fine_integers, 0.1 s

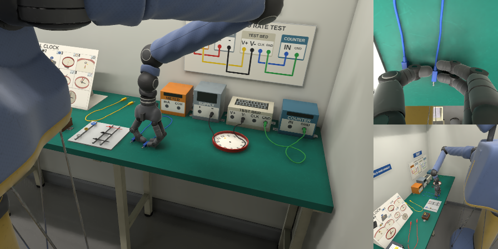R 512 -269 3, -5 1 -100, -18 -98 0, 8, tips 0 -18 159, 15 11 160, -15 14 160. Base. Camera -487 -603 660, 87 15 -47, 19 -98 4
51199,-26923,290,-31216,2849,765,835,0,-1849,15894,1517,1050,16010,-1517,1422,16042,0,0,0

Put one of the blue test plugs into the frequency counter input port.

51203,-26881,216,-31205,2836,787,665,0,-1839,15883,1517,549,16014,-1517,1382,16050,-2,-1,-2
